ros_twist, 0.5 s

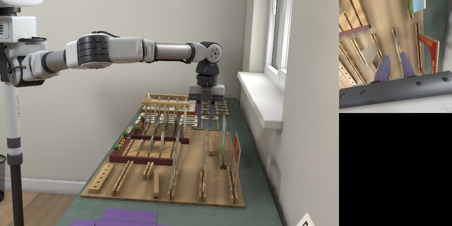R 838 -34 189, 0 0 -100, 100 0 0, 25. Base. Camera 816 -1447 526, -6 97 -22, 100 7 3

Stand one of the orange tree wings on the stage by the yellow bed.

twist: {linear: {x: 0.005, y: -0.002, z: 0.000}, angular: {x: 0.00, y: 0.00, z: 0.00}}
gripper: {position: 0.025}
cmd_vel: {linear: {x: 0.000, y: 0.000}, angular: {z: 0.000}}
